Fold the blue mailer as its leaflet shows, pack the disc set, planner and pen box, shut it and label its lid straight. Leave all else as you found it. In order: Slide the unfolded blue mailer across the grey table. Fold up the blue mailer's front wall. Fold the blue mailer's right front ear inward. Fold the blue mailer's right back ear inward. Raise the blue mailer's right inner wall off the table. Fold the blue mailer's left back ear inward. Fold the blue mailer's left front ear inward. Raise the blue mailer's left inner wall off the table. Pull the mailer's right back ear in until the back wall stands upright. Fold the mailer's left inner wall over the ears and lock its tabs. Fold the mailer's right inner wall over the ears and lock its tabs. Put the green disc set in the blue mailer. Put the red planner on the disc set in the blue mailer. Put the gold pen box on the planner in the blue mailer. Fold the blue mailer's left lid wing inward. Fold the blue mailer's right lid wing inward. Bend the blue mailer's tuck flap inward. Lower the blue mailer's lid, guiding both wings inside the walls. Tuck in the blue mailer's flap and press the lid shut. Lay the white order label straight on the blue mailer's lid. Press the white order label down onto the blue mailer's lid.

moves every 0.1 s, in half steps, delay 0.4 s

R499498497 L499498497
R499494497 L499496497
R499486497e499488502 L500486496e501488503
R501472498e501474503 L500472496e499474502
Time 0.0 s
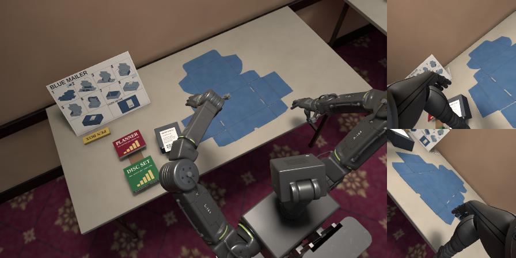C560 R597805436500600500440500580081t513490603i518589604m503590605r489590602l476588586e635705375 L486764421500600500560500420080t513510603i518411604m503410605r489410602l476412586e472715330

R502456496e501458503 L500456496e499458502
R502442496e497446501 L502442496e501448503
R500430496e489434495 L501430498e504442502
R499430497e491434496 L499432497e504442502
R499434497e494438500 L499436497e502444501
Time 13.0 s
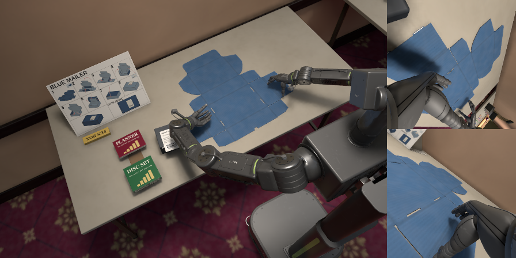C560 R575832492482598493432492573081t513490603i518589604m503590605r489590602l476588586e664762444 L490810452577481561496403476080t513510603i518411604m503410605r489410602l476412586e495763362

R391470438510470487500e392478484
R415472450508476490500e414480482
R439478460508482492500e435484484
R463484474e457488489
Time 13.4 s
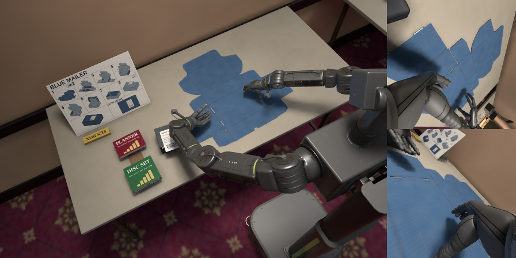C560 R546829480493600495417497555081t513490603i518589604m503590605r489590602l476588586e637760446 L490810452577481561495403476080t513510603i518411604m503410605r489410602l476412586e495763362

R483492484503494497500
R494494493
hold
hold
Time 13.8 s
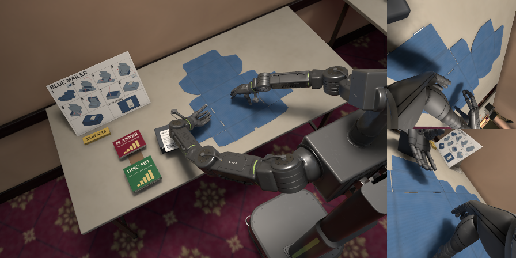C560 R532826473500600499410500543081t513490603i518589604m503590605r489590602l476588586e623757444 L490810451577481561495403476080t513510603i518411604m503410605r489410602l476412586e495763362

hold
hold
hold
R506496496
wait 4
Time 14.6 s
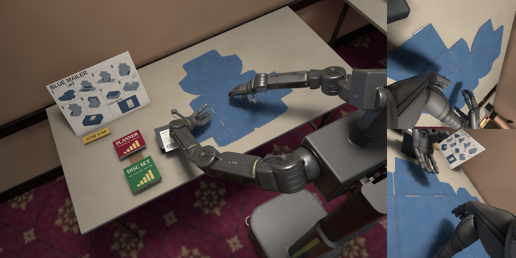C560 R531825472501600500409500542081t513490603i518589604m503590605r489590602l476588586e620756443 L490810451577481561495403476080t513510603i518411604m503410605r489410602l476412586e495763362

Lt500501500i500499500
Lt500505498i500494497m500497498r500499499
Lt498512493i500487493m500490494r500493496l500497498
Lt499516490i500483489m500487492r500486492l499491493
Lt500515489i500484489m500486491r500484490l499488490
Lt501509492i500489491m500491493l498487488
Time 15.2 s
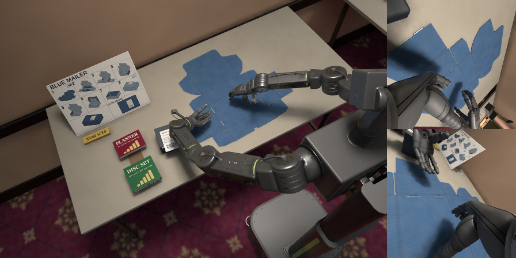C560 R531825472500600500409500542081t513490603i518589604m503590605r489590602l476588586e621756443 L490810451577481561495403476080t513511603i518411604m503410605r489410602l476412586e495763362

Lt501504496i500492493m500492494r500494495l499491491
Lt501502498i500498497m500495496r500495496
Lt500501499i500497495l499497496
Lt500501499i500499497r500498498
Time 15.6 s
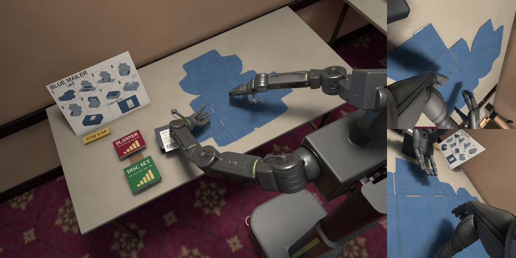C560 R531825472501600500409500542081t513490603i518589604m503590605r489590602l476588586e621756443 L490810451577481561495403476080t512526594i518397597m503397597r489397595l476405581e495763362

Rt500497499i500504498m500502499 Li500497495
Rt500490495i500512494m500508496r500505498l500502499
Rt498484491i500517490m500515491r500511494l499508495
Rt500484488i500517488m500516489r500517488l499511491
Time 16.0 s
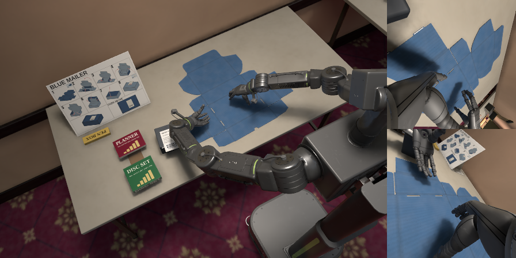C560 R531825472501600500409500542081t513490603i518589604m503590605r489590602l476588586e621756443 L490810451577481561495403476080t513531589i517392593m503389591r489389588l475396572e495763362

Rt500489490i500513489m500510492r500513491l498515486
Rm500507494r500507494
Rr500505495
Rl499503496
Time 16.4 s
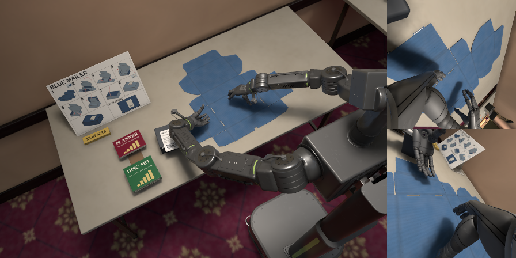C560 R531825472501600500409500542081t512480599i518597601m503598601r489595600l476590584e621756443 L490810451577481561495403476080t513531589i517390589m503389591r489389588l474396572e495763362

R503502499m500501499r500503498 Lt500497503i500504504m500504503r500504503l501503504
R503514497l500501499 Lt500491507i500509508m500509507r500509507l502508509
R502532496 Lt500489508i500512509m500512509r500512509l502511510
R502562496499500502500 Lt500491506i500514509m500512508r500512508l501511509
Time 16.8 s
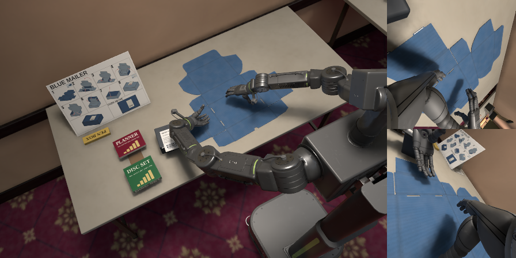C560 R531825472501600500409500542081t512469589i518610590m503610592r489608590l474604571e621756443 L490810451577481561495403476080t513531589i517389589m503389591r489389588l474396571e495763362

R502584496 Lt500494504i500514508m500512507r500512508l500510507
R503584497 Li500512506m500512505r500512505l500510506
R503564497 Lt500496503i500512504m500511503r500512503l500508505
R503540497 Lt500494504i500510502m500510502r500512501
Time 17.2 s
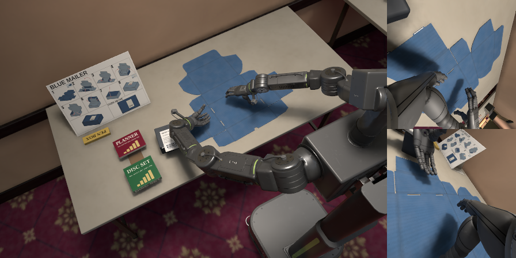C560 R531828472500600500409501542081t512469589i518610590m503611591r489611588l474605570e619758441 L490810451577481561495403476080t513522596i517400598m503399599r489399596l476405581e495763362

R503524497502500501500 Lt500492504i500510501m500511501r500512500l501503502
Lt500490503i500512500m500512500r500512500l501506502
Rt501500500 Lt500487502m500510500r500505500l501509503
Lt500490501i500503500m500505500r500504500l500507502
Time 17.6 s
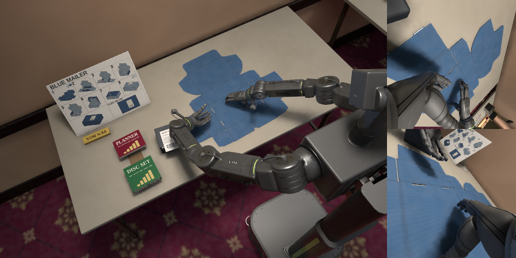C560 R531839471500600499409500542081t512469589i518610590m503611591r489611588l474605569e614763436 L490810451577481561495403476080t513517600i517414605m503412605r489413602l476416588e495763362

Rm501498502 Lt500489500i500501500m500503500
Rt501500501m501498503 Lt500496501i500503500
Lt500485500i500510499m500506499r500501500
Rm500497504 Lt500497500i501500500m500501500
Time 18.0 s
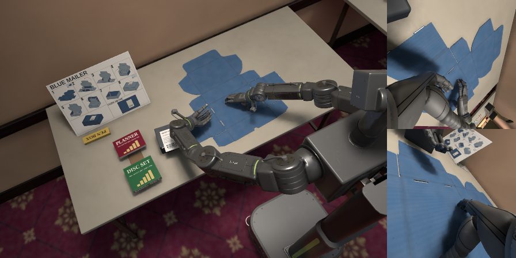C560 R531841471499600500409499542081t512469588i518610589m503612589r489611588l474605569e612764433 L490810451577481561496403476065t513505604i517428606m503426605r489426602l477423591e496763362

Lm500499500
L501500503t500502499i500495500
hold
Rm501497504
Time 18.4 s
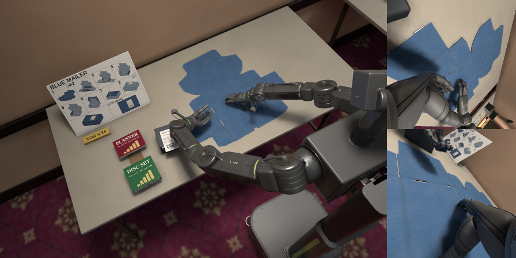C560 R530841472499600500409499542081t513468589i518610589m503612589r489611588l474605569e612764433 L490810451577481561496403476050t513494605i517432605m503430605r489428602l477427592e496763363

Rt501501501
Rm501496504
hold
hold
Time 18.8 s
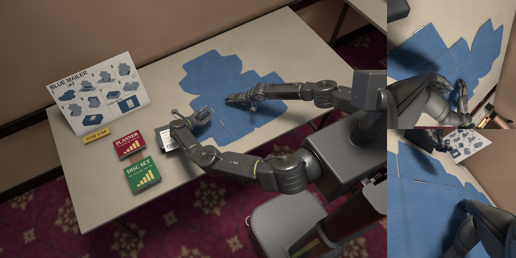C560 R530841472498600501409498542081t512468589i518610590m503612590r489611588l474605569e612764433 L490810451577481561496403476050t513492604i518429605m503430605r489428602l477427592e496763363

R511510489m500496503
R516510483
R526510468497502497500
R538510455m501494504e560506529
R550510443499504497500t502501501m502493504e570508529
R554510438
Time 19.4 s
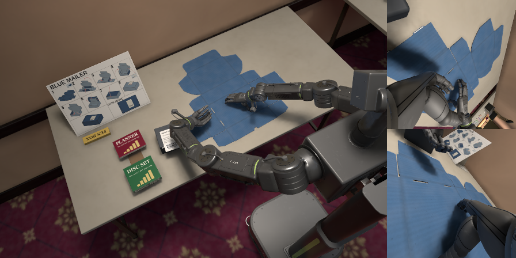C560 R530841472498600501409498542081t513468588i518610590m503612591r489611588l474605569e612764434 L490810452577481561496403476050t513492604i517429605m503429605r489428602l477427592e496763363

R555510436498504499500t502501501m502492504
R554510438496504498500t502501501
R554510438496504498500
R554510438499504497500m501492504
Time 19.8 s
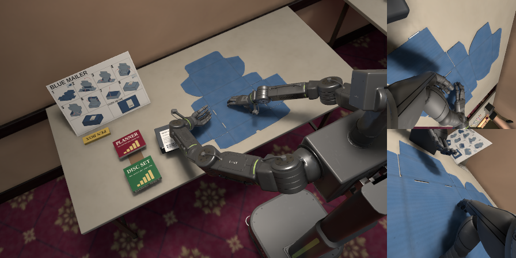C560 R535841465499600501410499543081t512469589i518610590m503613590r489611588l474605569e624765439 L490810452577481561495403476050t513492604i517429605m503429605r489428602l477427592e496763363

R554510438499504497500m500492505
R554508438499504497500m500492505
R552508437m500492505e550518495
R552508437498504499500e546518493
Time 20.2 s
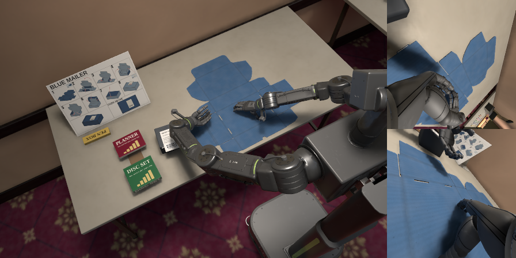C560 R542841456499600501411499545081t513469589i518610590m504612590r489611588l474605569e634768440 L490810452577481561495403476050t513492604i517429605m503429605r489428602l477427592e496763363

R552510437498504499500
R554510438497506497500m500492505
R554510438
R551510439497504497500m500492505
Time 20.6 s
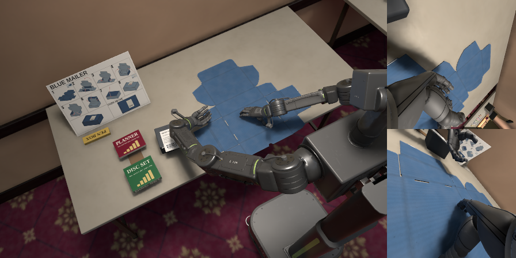C560 R550841447499600501411498546081t513469589i518610590m503611590r489611588l474605569e643771439 L490810452577481561495403476050t513492604i517429605m503429605r489428602l477427592e496763363

R550510441499504497500
R550510443t502500501m501491505
R541510452497504497500
R532510464
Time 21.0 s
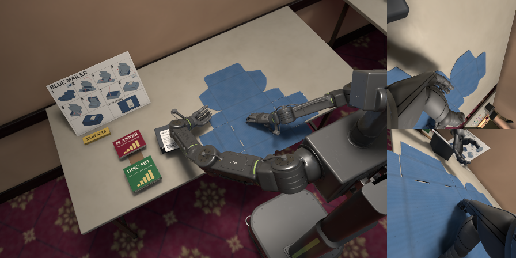C560 R556841439499600501412498548081t513469589i518610590m503611590r489611588l474605569e648773438 L490810452577481561495403476050t513492604i517429605m503429605r489428602l477427592e496763363

R523510477m501491505
hold
Rt501500500
hold
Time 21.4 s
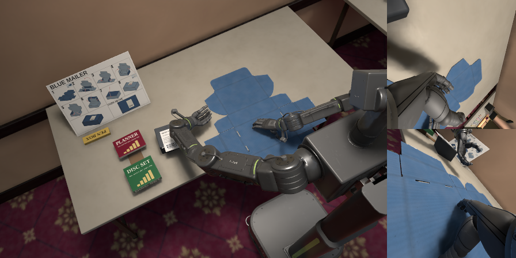C560 R563841431499600501413498550081t513469589i518610590m503611591r489611588l474605569e655776435 L490810452577481561495403476050t513492604i517429605m503429605r489428602l477427592e496763363

Rm501490505
hold
R506510496498500499500
R507510494502500501500t500500499 L504498500
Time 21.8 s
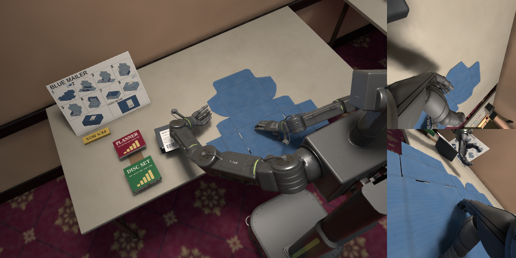C560 R565841428499600501414499550081t513469589i518610590m503611590r489611588l474605569e656777434 L490810452577481561495403476050t513492604i517429605m503429605r489428602l477427592e496763363

R507508494507500503500t500500499e502504494 L506498502502502501500
R509508495517500505500e505510487 L507500505
R509506495529500510500t500500501e508516480 L510500508502504501500
R507504494537502515500t501500501 L513502512500506500500
R507504494542502519500t500501501 L514502512500506500500
R509504495543500522500t500501501m501494503 L514502512500506500500
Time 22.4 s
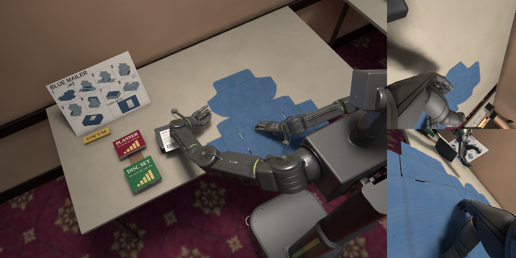C560 R565841428498600503414496550081t513469588i518610590m503609592r489611588l474605569e657777433 L490810452577481561495403475050t513492604i517429605m503429605r489428602l477427592e496763363

R509504495543500522500m501495503 L513502512
R509504495540500519500 L511502509501504503500
R506506496534500516500m500496502 L510500506
R505506498527500513500 L514498508
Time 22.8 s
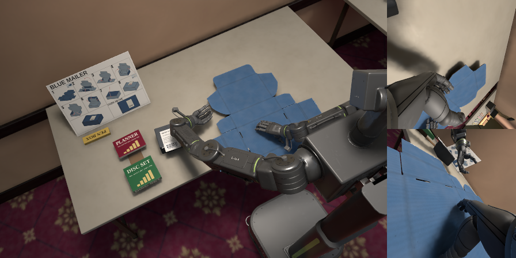C560 R565840428491597521415482549081t512468588i518610590m504608592r489611588l474605569e658780430 L491811454579481558495403475050t513492604i517429605m503429605r489428602l477427592e499762368

R504506500518500509500t501501502m500497501 L520498510500502500500
L533496520
R503508503507500505500m501498501 L548492531
L558490537
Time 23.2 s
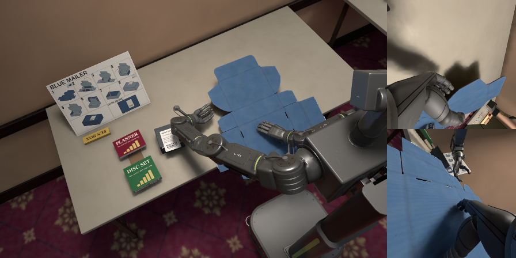C560 R565839427483590540417465543081t512469588i518610590m504608592r489611588l474605569e660784424 L493811455580481557495403475050t513492604i517429605m503429605r489428602l477427592e502761374

Rm501499501 L564488539
L562488532e491504485
Rm501500501 L557488525
L543490516
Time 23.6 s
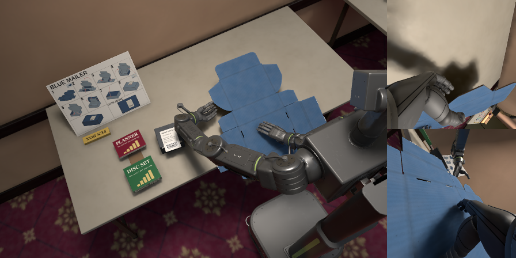C560 R565839427481587545418461541081t512469589i518610590m503608592r489611588l474605569e661785423 L498810458581481556495403475050t513492604i517429605m503429605r489428602l477427592e502762373

R502508505501500503500t502501501m500500501e499496508 L531492508
R501508507494500500500e497494512 L519488501507500503500
R501508509486500497500t503501501m500500501 L513484495513500505500
R501510509477500493500m500501500 L507490494518500508500
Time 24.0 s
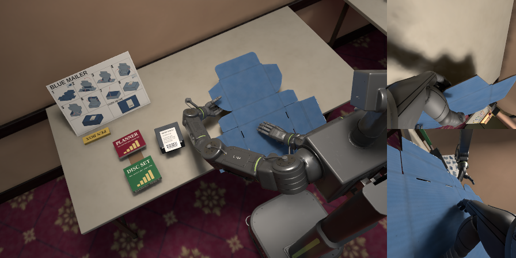C560 R565839427481587545418461541081t512469589i518610590m504609592r489611588l474605569e661785422 L507809464581481556495403475050t513492604i517429605m503429605r489428602l477427592e501763370

R501510509471500490500 L504498495518500508500
R501512509468500489500 L504508495520500508500
R501512509465500486500 L505510493522500509500r500501500
R500512506463500485500t502501502m499499502 L506514490524500510500l500501500
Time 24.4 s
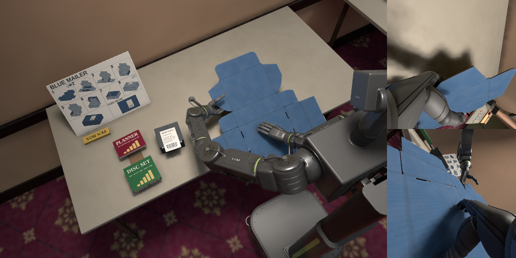C560 R565839427482589541417464543081t512469588i518610590m504610591r489611588l474605569e660785424 L510807464581480555496404471050t513492604i517429605m503429605r489428602l477427592e499764367

R500514506461500484500t502501502 L507514488526500511500r500502500
R500512506461502484500m499497503 L509512482527500513500
R500514504464502483500m499497504e481474531 L514508477529502514500r500503500
R502514505469502485500m499496504 L517496468532506517500
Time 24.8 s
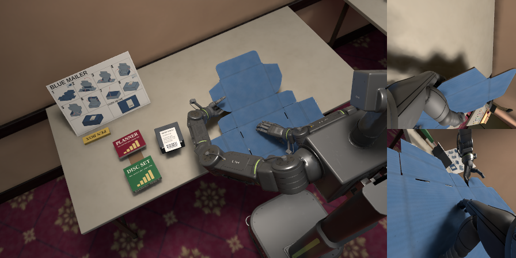C560 R565840427488596526415477547081t513469589i518610589m504612589r489611588l474605569e660782427 L511808463582478553501408460050t513492604i517429605m503429605r490427602l477426591e499766365

R503512503475502487500 L521484459535508521500r499504500l499502501
Rm498496504 L524474452538508522500
Rm498495504 L524468447540508523500
L525470445542508524500
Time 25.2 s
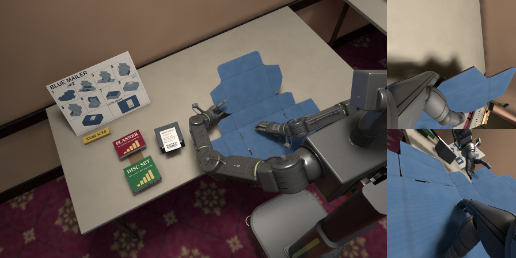C560 R565841427496600507414493550081t513469589i518610589m504613589r489611588l474605569e658779432 L512810460584477549507416447050t513492604i517429605m504429605r490427602l477426591e500770361

L525472443541506526500
Rm497494505 L526478442539506525500
Rt501501500m497493505 L527482440539506525500
L528488438539506525500
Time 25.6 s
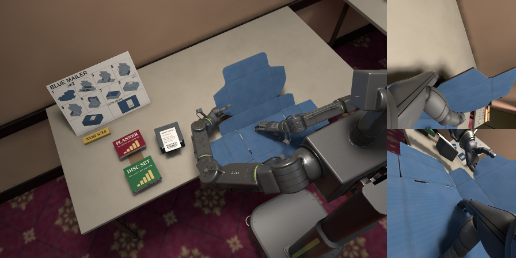C560 R565841427499600499414499550081t513469589i518610590m504613589r489611588l474605569e657776434 L516806453589478541515430430050t513492604i517429605m503429605r490429602l477427592e499773352

L528492438539504525500
Rm497492505 L528496438539504527500
Rt501501501 L528500438539502527500
R504510502m496492506 L529506436539502527500
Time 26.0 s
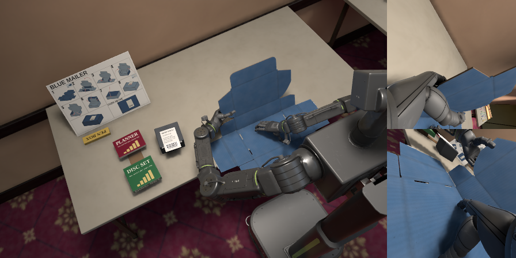C560 R565841427499600499413499550081t513469589i518610590m504613590r489611588l474605569e657776434 L520802444593483533521450416050t513492604i517429605m503429605r490429602l477427592e499776341

Rm496491506 L529510436539502527500r499503501
L528516438539500527500
R504510502496502494500 L527520440539500527500l500500499
Rm496490506 L526526442541500526500r500502500
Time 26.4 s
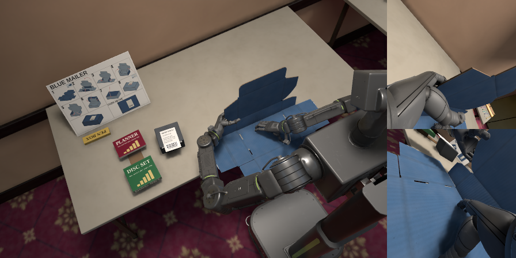C560 R565841427498600499413499550081t513469588i518610590m504612590r489611588l474605569e657776434 L524802434595490529525473407050t513492604i517429605m503429605r489429602l477427592e502779331

L525528445538500522500r500502499
L514520465
Rm496490506 L505508489506500502500l500500501
Rm496489506 L492492518484500491500r499501499
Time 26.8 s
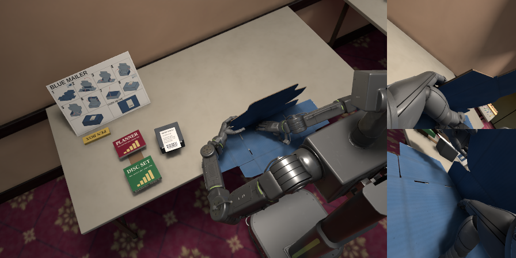C560 R565841427498600499413499550081t513469589i518610590m504612590r489611588l474605569e657776434 L529804423596499527527500404050t513492604i517429605m503429605r489429603l477428591e509784321

L484484539470502483500
L478480549463502478500e453472535
L475480555461500475500r500501500
Rm497489507 L475484557461500475500
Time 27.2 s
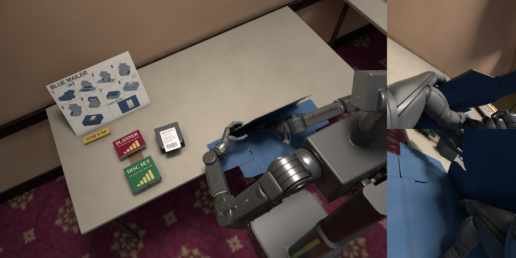C560 R565841427498600499413499550081t513469589i518610590m504612590r489611588l474605569e656776434 L530807420596501528527511404050t513492604i517429605m503429605r490429602l477427592e513786319

Rt501501502m497488507 L474486558461498473500
L472492558461498473500
L468496556461498473500
L463500554461498475500r500501501
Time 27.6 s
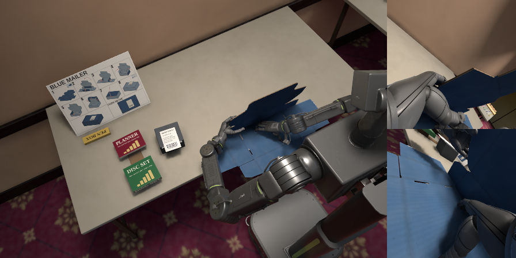C560 R565841427498600499413499549081t513469589i518610590m503612590r489611588l474605569e656776434 L526803428596494527526486404050t513492604i517429605m503429605r489429602l477427592e506782325

L457502552461496475500
Rt501501500 L448508548461496475500
Rm496487507 L439512542461494475500
L429518536461494475500
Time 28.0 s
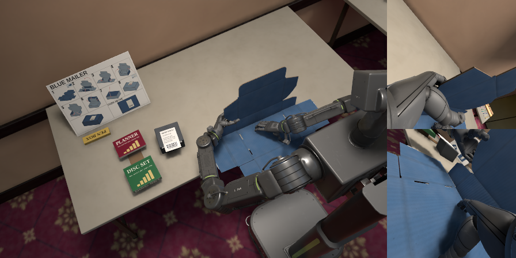C560 R565841427499600499413499550081t513469590i518610590m503612590r489611588l474605569e656776434 L522802436595486529523466409050t513492604i517429605m503429605r489429602l477427592e502780332

L421520528460494477500
Rt501501501 L416520520463496478500
Rm497487507 L418518510468496483500r501500499
L426514500479496489500
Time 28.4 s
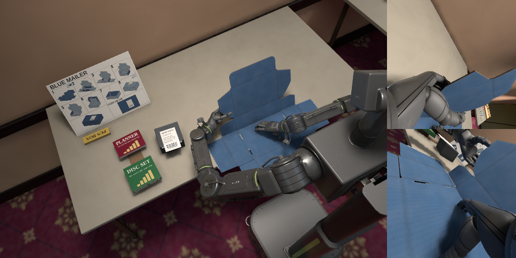C560 R565841427498600499413499549081t513469589i518610590m503612590r489611588l474605569e656776434 L514803444592480535518444419050t513492604i517429605m503429605r489429603l477427592e499776341

L440508493485498494500r500499500
Rm497486507 L460504492493498497500
hold
Rm497486508
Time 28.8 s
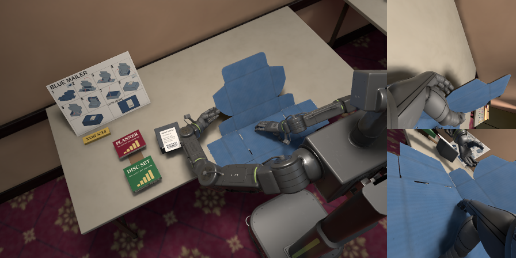C560 R565841427498600499413499549081t513469589i518610590m503611590r489611588l474605569e657776434 L499807447588477541512427433050t513492604i517429605m503429605r490430602l477427592e498771352

hold
hold
R506506500 L505500498503504503500t500503500i500498500m500498500r500498500l500497500
R506498500t500503503i500497502m498489506r500497503l501498503 L510500496506508507500t500508500i500492500m500492500r500492500l500495498
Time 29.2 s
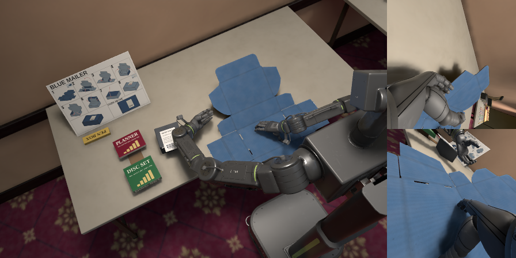C560 R565841427498600499413499550081t513469589i518610590m503611590r489611588l474605569e657776434 L494807446587477543512425435050t513492604i517429605m503429605r489429602l477427592e498770355

R506478500t500508507i500492507m500489508r500491507l502493508 L521498491514514514500t500513500i500487500m500487500r500488500l500490496
R509452499497502497500t500512509i500488509m500486510r500487509l502490511 L529498488519520521500t500516499i500485499m500484500r500487500l499488494e498494499
R519430491499500502500i500488509m500486509r500487509l501489510 L537496483524524525500r500491499
R533420477504498512500t500506504i500487508m500487507r500488508l501489509 L541496480525528528500i500495499r500493499l499493496
R555446462510494523500t500503502i500487507m500488505r500488505l501490507 L543494479526530530500
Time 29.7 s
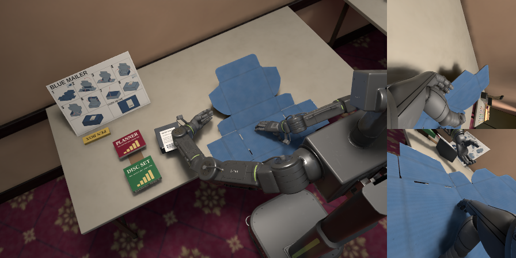C560 R565840427499600499413499550081t513470590i518609591m503611592r489609590l475604571e657776435 L494808446589478540512426434060t513497604i517424605m503424605r489424603l477425592e498770355

R573480450514492534500t500503502i500486504m500489503r500487502l501491506e605500465 L543496479526530530500
R583506439518490540500t500505503i500488502m500490501r500488501l500491505 L545496480528530531500
R589520435519488543500t500507503i500494500r500495500l500492504 L545496480528530531500
R591524431518488544500t500508503i500495500m500494500r500495500l500497501 L544496482528530531500
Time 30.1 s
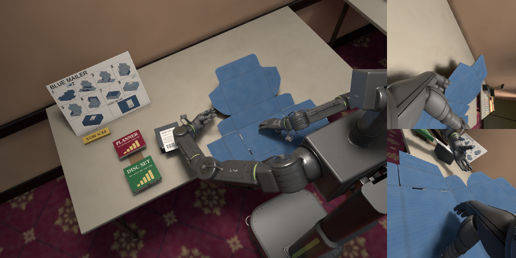C560 R567832427498600499413499550081t513481598i518596601m503595602r489595600l476592583e660774436 L499808444595484528512435425080t513510603i518411604m503411605r489412602l477416588e497769355

R593528432518488544500t500511502m500495500r500496500l500498501 L544496482527530529500
R594530430519486543500t500509502e603492406 L545496480527530529500
R594532429519486543500t500509501e586486417 L543496479527530529500
R594534429520484541500t500508501i500496500m500498500 L543496479526530530500
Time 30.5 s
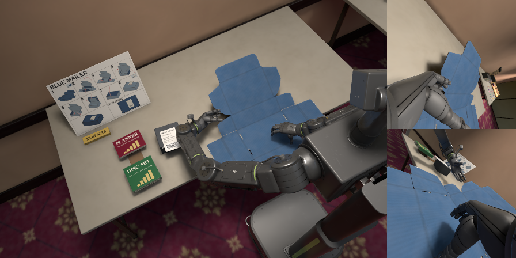C560 R578830419478597507414478545081t513487602i517580605m503582605r489581602l477581590e677774429 L506808440599498511508449414080t513511603i518410604m503411605r489410602l477415587e497770353

R592534428519484543500t500520500i500489500m500494500 L543496479526530530500
R593534426517484542500t501531496i500483499m500491499 L545494480528530531500
R589534426517484544500t500494499i500504500m500502500 L545494480529530529500
R577540434516484541500 L545496480529530529500
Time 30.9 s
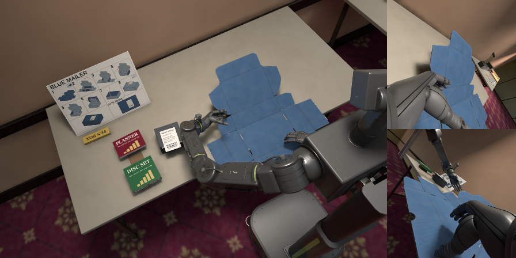C560 R591834410456588516420453537065t513499605i517577605m503577605r489577602l477578591e694774414 L513808437599514495501463407080t513511603i518410604m503411605r489410602l477415587e496769352

R561550447513486536500i500511500 L545496480527530529500
R533556466509490525500 L545498480526530530500
R509558484t500498500 L545498480526530530500t500503498i500497498m500497498r500497499l499495497
R495548496 L544500482526530530500t500509495i500492495m500491495r500491495l499489492
